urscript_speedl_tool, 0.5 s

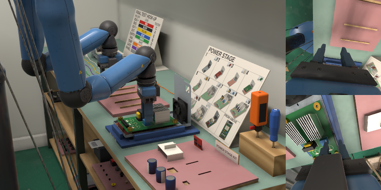R -2 614 1515, 0 100 0, 22 0 -98, 34. L -147 568 1782, 0 100 0, 93 0 36, 50. Base. Camera 704, -1 33 94, 100 3 0

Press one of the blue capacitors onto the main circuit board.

speedl(in_tool([-0.040, 0.261, 0.000, 0.00, -0.01, 1.38]), a=5) # right
rq_move(132) # right
speedl(in_tool([0.000, 0.000, 0.000, 0.00, 0.00, 0.00]), a=5) # left
rq_move(119) # left
set_base([0.000, 0.000, 0.000])
